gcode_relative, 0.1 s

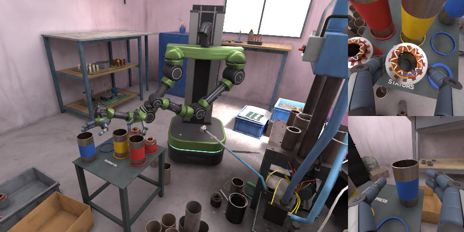R 647 -602 531, 100 -8 -5, -8 -100 0, 84, tips 0 -51 146, 12 49 147, -12 50 147. L 540 -392 476, 60 -15 -79, -25 -97 -1, 61, tips 0 40 145, 12 -38 147, -12 -39 146. Base. Camera 1541 -83 1119, -89 -7 -45, -10 99 4

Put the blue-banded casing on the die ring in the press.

T1 G91 G1 X16.4 Y-0.7 Z-4.0 A0.0 B0.0 C0.0 S84.2
T2 G91 G1 X-0.7 Y0.2 Z-6.6 A0.1 B1.3 C0.0 S46.2
